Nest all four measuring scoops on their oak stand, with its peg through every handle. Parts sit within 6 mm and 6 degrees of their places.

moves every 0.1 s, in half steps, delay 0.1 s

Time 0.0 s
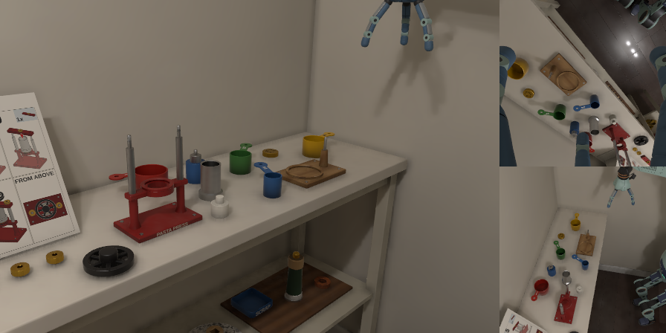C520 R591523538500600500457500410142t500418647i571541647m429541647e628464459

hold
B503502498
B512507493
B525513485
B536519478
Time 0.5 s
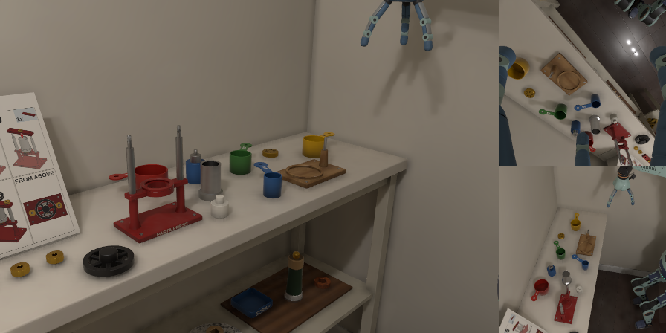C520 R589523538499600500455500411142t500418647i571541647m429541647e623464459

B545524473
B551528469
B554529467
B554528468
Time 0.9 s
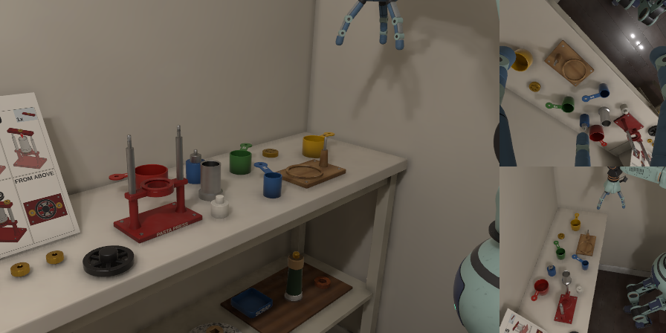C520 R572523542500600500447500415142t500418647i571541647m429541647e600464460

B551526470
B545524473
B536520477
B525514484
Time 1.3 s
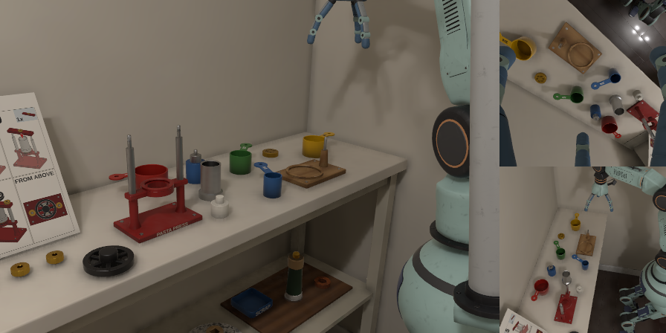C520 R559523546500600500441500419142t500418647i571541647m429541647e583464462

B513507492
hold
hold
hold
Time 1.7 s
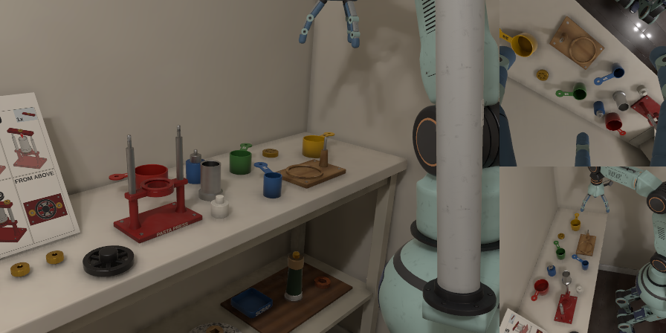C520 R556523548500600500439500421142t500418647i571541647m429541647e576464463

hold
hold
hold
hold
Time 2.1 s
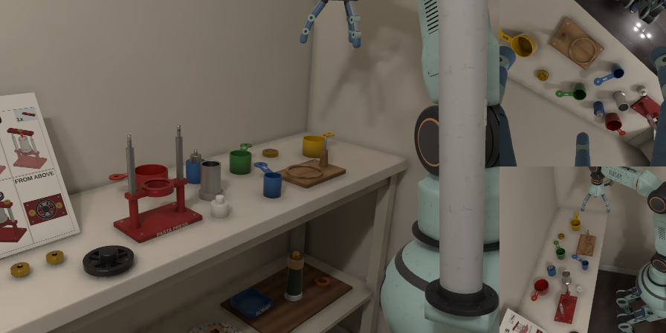C520 R556523547500600500439500421142t500418647i571541647m429541647e576464463

R482506495t500505500i495497500m505497500
R462516490500502500500t500512500i490494500m510494500
R439526486t500511500i490494500m510494500
R420534482500502500500t500509499i491495499m509495499
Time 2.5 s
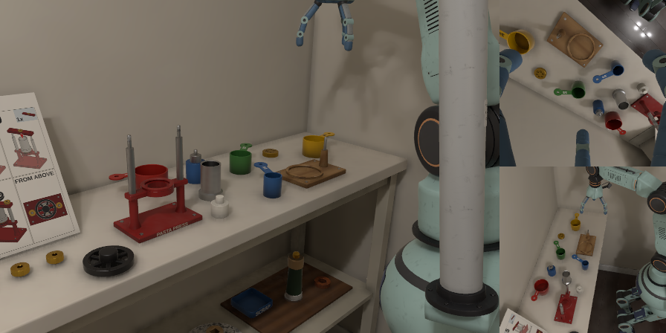C520 R548526546500600500438500421126t500429647i561535647m439535647e575464463

R410538479500504500500t500506500i491495500m509495500
R402540477t500505500i492495500m508495500
R402542477499504503500t500506500i496498500m504498500
R405544478499504503500t500507500i497498500m503498500
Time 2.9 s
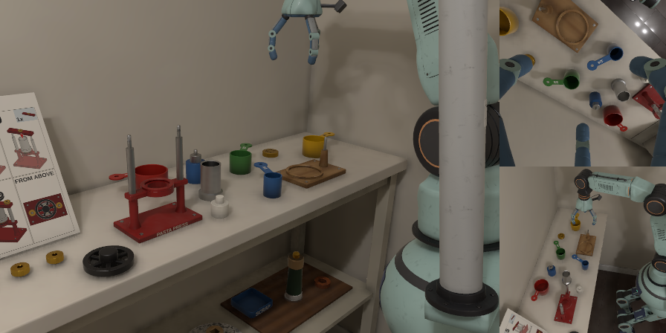C520 R530534542501600500437501423108t500435647i553530647m447530647e571465464

R405544478499504503500t500505501i488493500m512493500
R404546476498504501500t500501500i499499500m501499500
R402546477500504500500t500502500i496498500m504498500
R405546478501504502500t500501500i505503500m495503500
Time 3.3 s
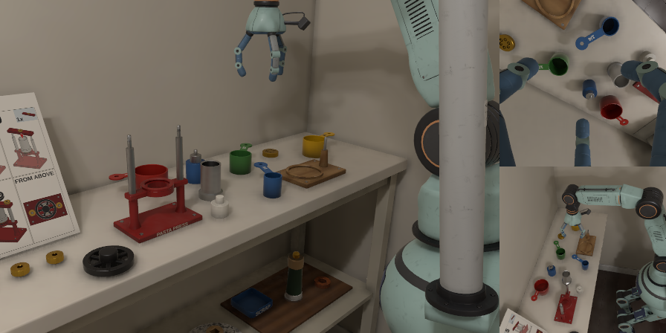C520 R507545536501600500434500425096t500441647i547527647m453527647e561470470

R405548478499504503500t500501500
R408550478
R405552478499504503500
R408550478501504502500
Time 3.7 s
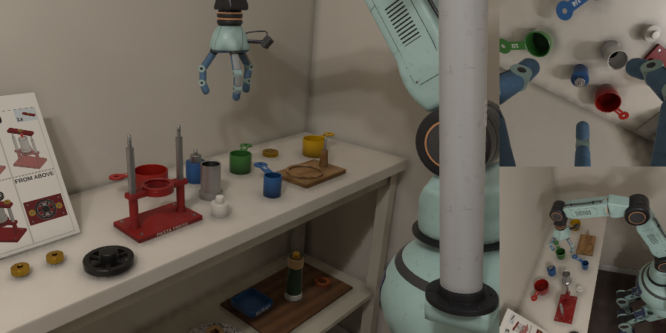C520 R486556531500600499432500427100t500442647i550529647m449529647e549478474

R410552479500504500500
R410556479
R410560479499504503500
R413560479
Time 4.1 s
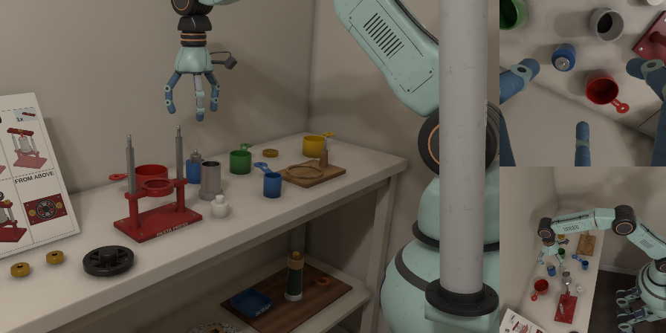C520 R466568527501600499430500429100t500442647i551529647m449529647e535489477

R413564479501502502500
R420568482501504502500
R431572484
R443572488
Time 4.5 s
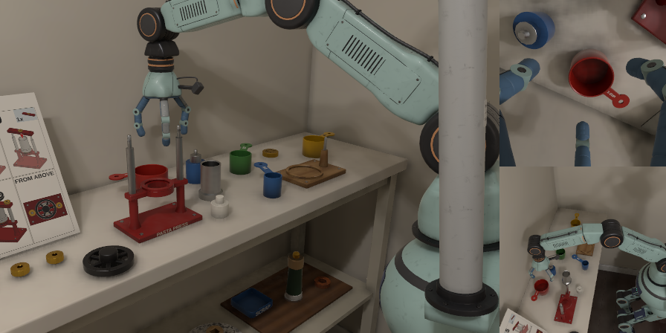C520 R449583523500600500428500430100t500442647i551529647m449529647e522505479

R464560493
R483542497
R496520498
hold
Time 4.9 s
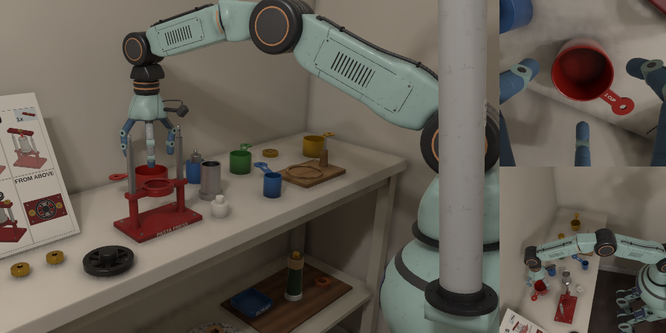C520 R444592521500600500428500430100t500442647i551529647m449529647e518513480

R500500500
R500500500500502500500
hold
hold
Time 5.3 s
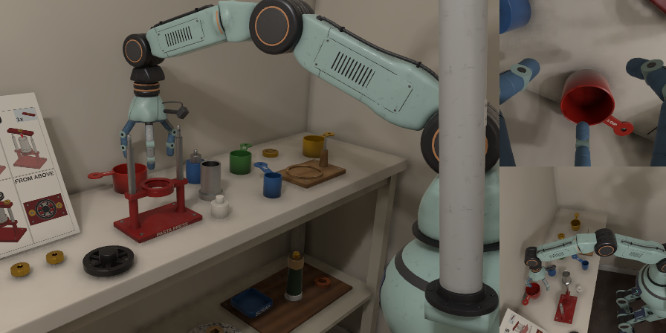C520 R443592521500600500428500431100t500442647i551529647m449529647e518513479

R487502502502488503500
R472502505505476504500
R457504505507464507500
R450506505510456510500
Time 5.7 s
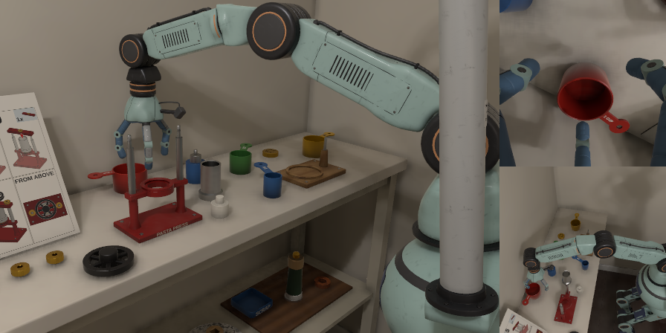C520 R439593522498600502436500423100t500442647i551529647m449529647e517515479

R455504504510460510500
R468502503507472507500
R483502504503486505500
hold
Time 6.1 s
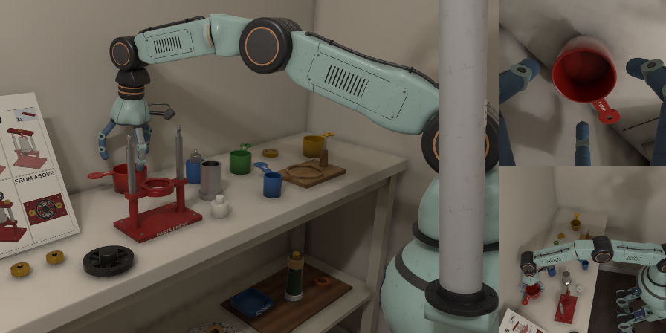C520 R431594523490599506459502409100t500442647i551529647m449529647e513522479

hold
hold
R499506498t500503500i498499500m502499500
R501514497t500507500i493496500m507496500
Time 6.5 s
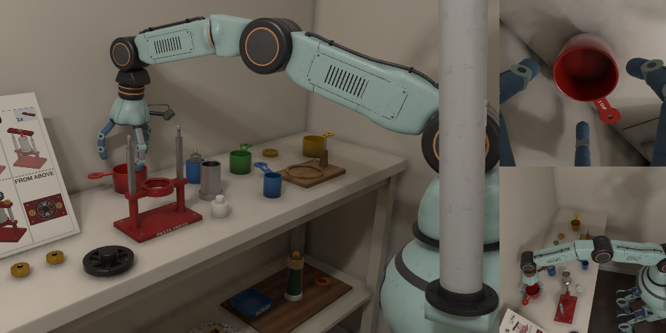C520 R430594523490599506459501409100t500443647i550529647m450529647e513522479

R502524499t500502500i499500500m501500500
R500528500t500504500i495497500m505497500
R500532500t500498500i498499500m502499500
R500528500t500502499i493496499m507496499
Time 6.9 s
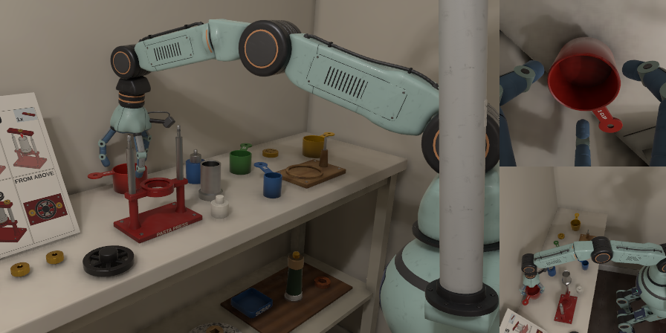C520 R431600523490599506459501409089t500447647i545526647m455526647e513523479

R500520500t500498500i502501500m498501500
R500514500
Rt500498500
hold
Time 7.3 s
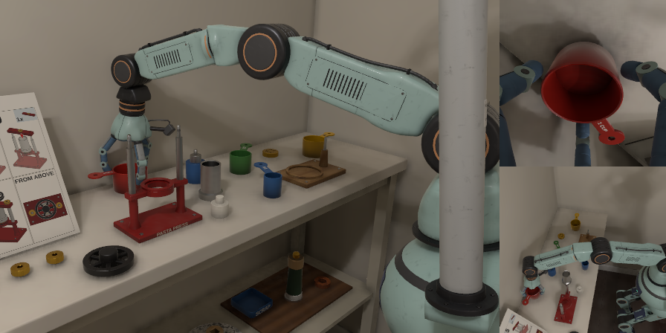C520 R431603523490599506459501409092t500445647i547527647m453527647e513524479

Rt500505500i496498500m504498500
Ri496498500m504498500
Rt500505500
Rt500505500i496498500m504498500
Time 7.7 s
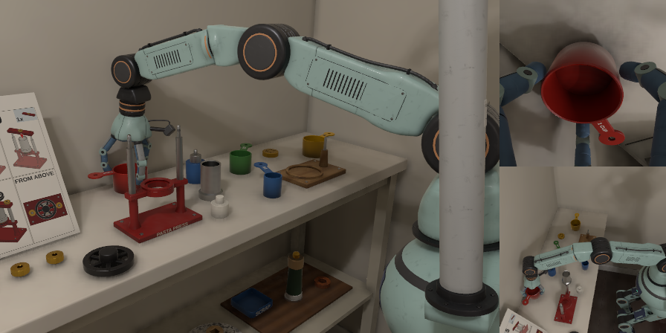C520 R431603523490599506459501409084t500450647i544525647m456525647e513524479

Ri496498500m504498500
Rt500499500i500500499m500500499
Rt500503499i496497499m504497499
Rt500507499i491495499m509494499
Rt500510499i488493499m512493499
hold
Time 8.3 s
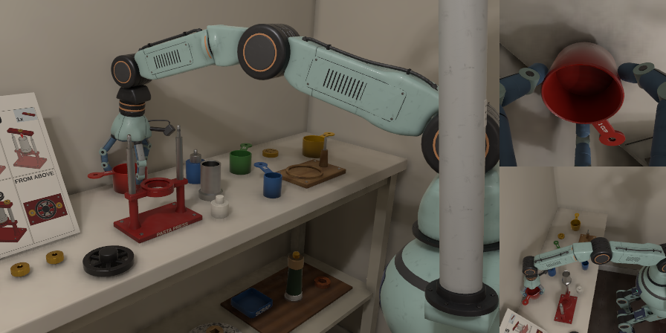C520 R431603523490599506459501409080t500452647i542524647m458524647e513524479

hold
R500482500
R500460500
R506434501500504500500
R517420503499512498500
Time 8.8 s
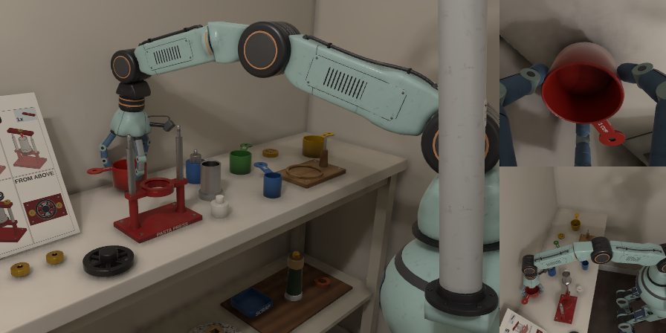C520 R431597523490599506458501409080t500452647i542524647m458524647e514521479

R537414508499528498500
R561424514500546500500
R578438519500560500500
R588454520499568498500
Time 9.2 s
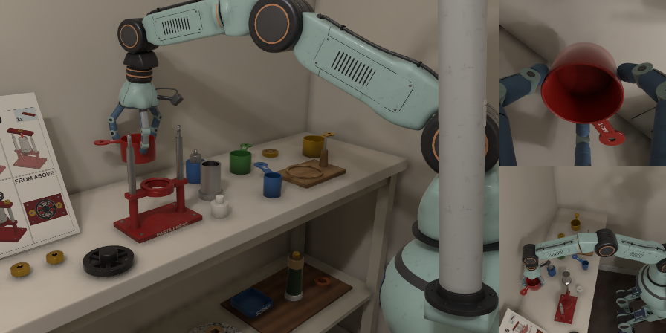C520 R438582525491599508441501419080t500452647i542524647m458524647e519509478

R590470521499570498500
R590480521499570498500
R592486522499572498500
R592490522499572498500
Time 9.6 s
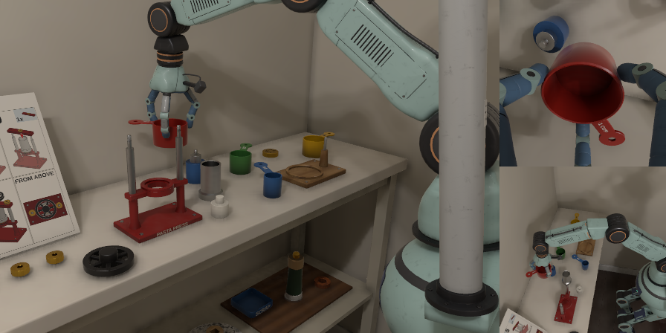C520 R461574530497599511406501467080t500452647i542524647m458524647e534489476

R591496523499570498500
R592500525501570497500
R591502523501570497500
R590504521499570498500
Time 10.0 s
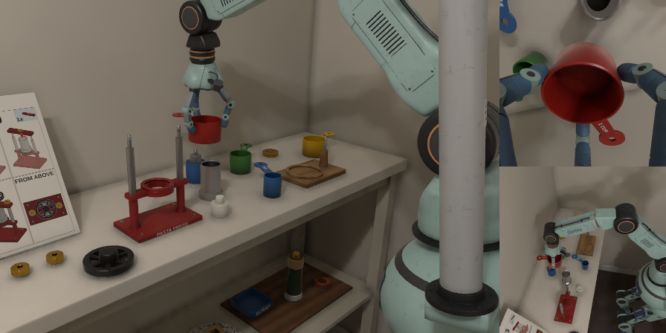C520 R481573535503599511402501519080t500452647i542524647m458524647e544482476

R591508523499570498500
R591510523499572498500
R591512523499572498500
R592514525499572498500
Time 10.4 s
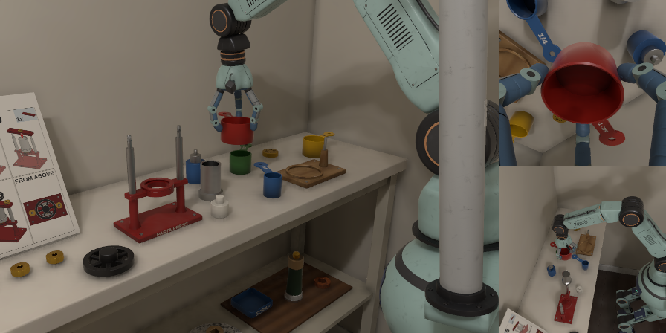C520 R501575540509599507426502567080t500452647i542524647m458524647e551478477

R591516523499570498500
R591518523499570498500
R591520523499570498500
R588524522501568497500
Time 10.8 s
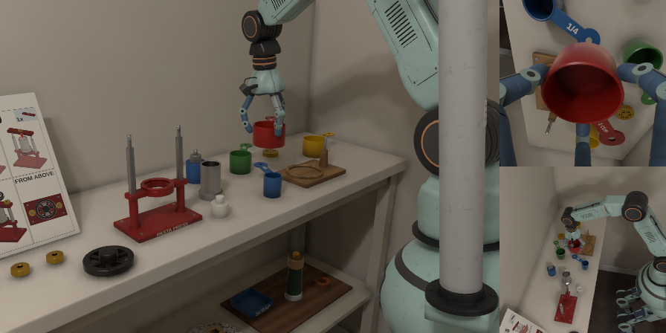C520 R519579544511599501465503594080t500452647i542524647m458524647e556477479

R584528520501564497500
R576530519500558500500
R556528515500542500500
R534524508502526499500
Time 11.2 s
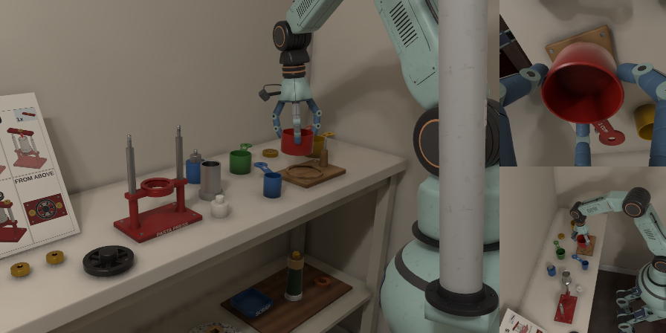C520 R539585548510599495517503598080t500452647i542524647m458524647e562477485

R515514504502512499500
hold
hold
R500500500
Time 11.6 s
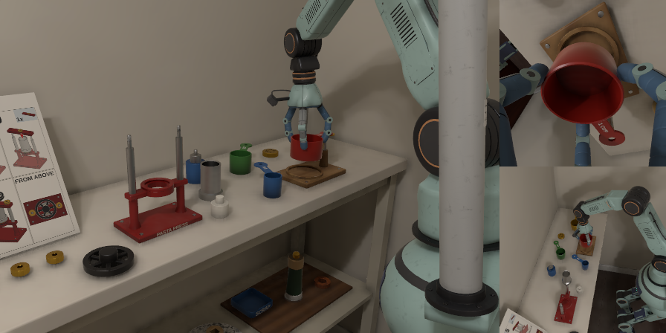C520 R542588549510599494525503597080t500452647i542524647m458524647e563477485

R500502500
R500506500
R499512498502500499500
R499520498
R500524500
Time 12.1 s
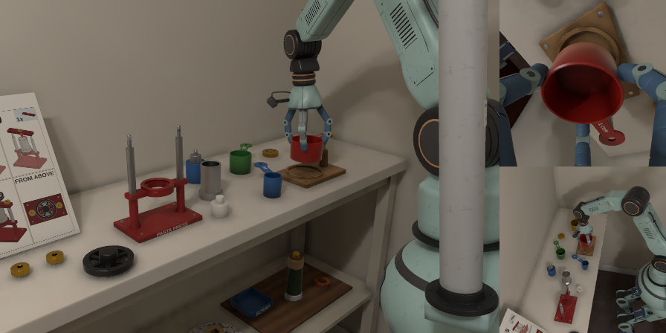C520 R542589549510599495525502597080t500452647i542524647m458524647e562478486

R500526500
R500530500
R500528500
R500522500
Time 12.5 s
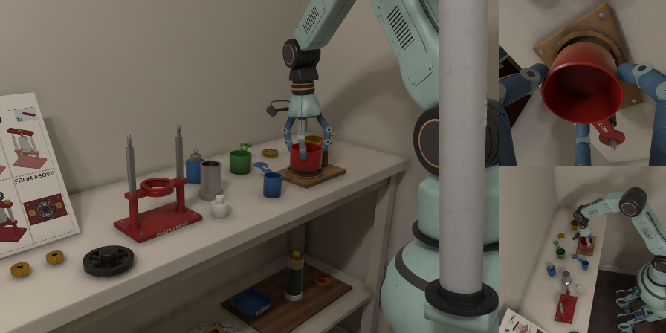C520 R542595549511599495525502597080t500452647i542524647m458524647e561480488

R500518500
R500512500
R500506500
hold
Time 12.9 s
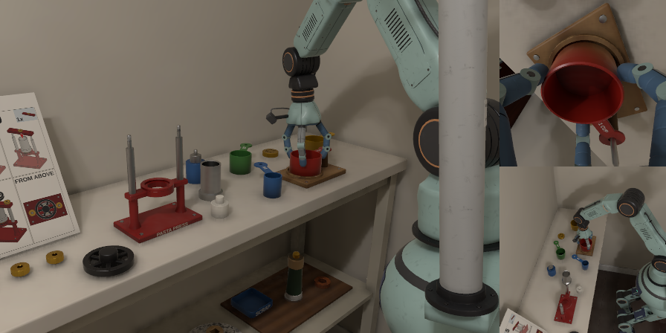C520 R542600549511599495525502597080t500452647i542524647m458524647e560482490

hold
Rt500505499i494497499m506497499
Rt500499500i500500501m500500501
Rt500498500i502501500m498501500
Rt500496500i503502500m497502500
Rt500496500i504502500m496502500
Ri503501500m497501500
Rt500498500
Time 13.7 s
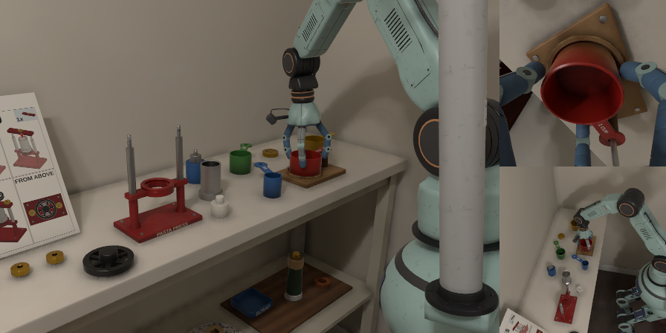C520 R542600549511599495525502597090t500447647i546526647m454526647e560482490

hold
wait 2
R500484500
R499466503
R503448515501502502500
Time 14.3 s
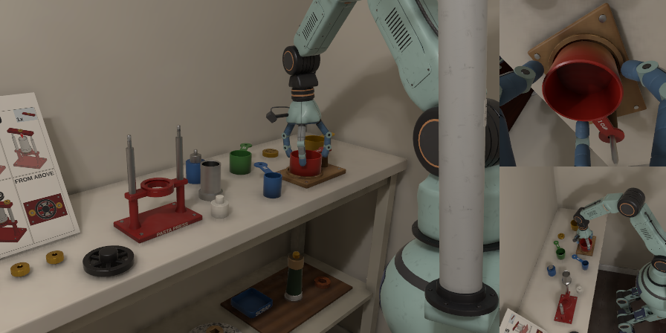C520 R542597549510599495525502597091t500446647i546526647m454526647e560481490

R508438529501504502500
R514442553501508502500
R519452574502512503500
R523470586503514505500
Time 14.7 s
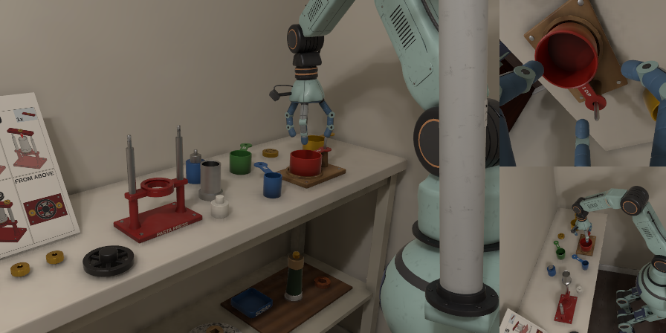C520 R544585558509600496530501595091t500446647i546526647m454526647e563479488

R523484591503514505500
R523496594503514505500
R524504595506514505500
R524514592506514505500
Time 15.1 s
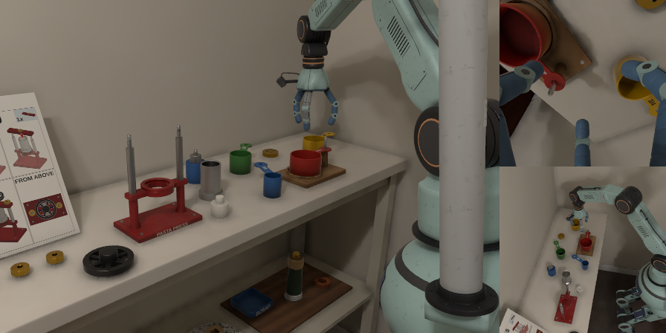C520 R550582580504600498541501591091t500446647i546526647m454526647e567490502

R522522589505514504500
R519532577505512504500
R517538564505510504500
R510536539504508502500
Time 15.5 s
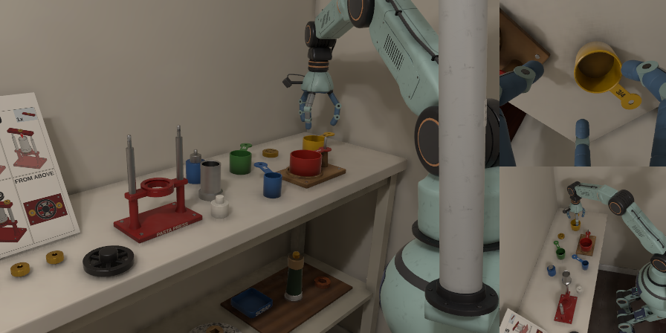C520 R554587596501600500549500587091t500446647i546526647m454526647e569501512

R505530521
R501518509
hold
hold
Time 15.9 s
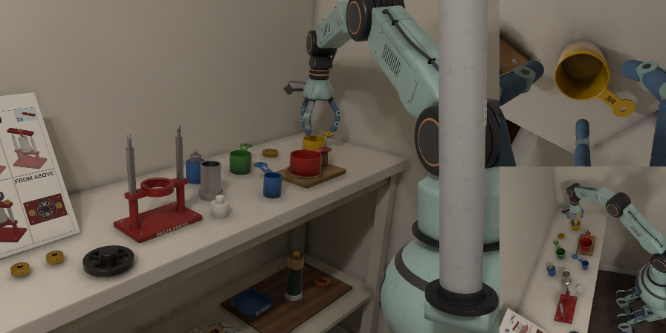C520 R555593600500600501551499586091t500446647i546526647m454526647e569508517

hold
R499506498t500502500i498499500m502499500
R499512498t500506500i493497500m507496500
R502520499t500502500i498499500m502499500
